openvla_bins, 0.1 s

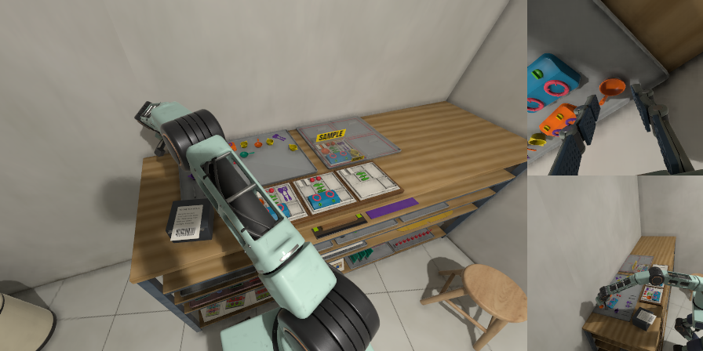R -312 -115 908, 11 23 97, -98 -15 15, 50. Base. Camera 603, 0 -71 -70

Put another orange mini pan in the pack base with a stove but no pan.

128 130 130 128 129 129 92 128 128 128
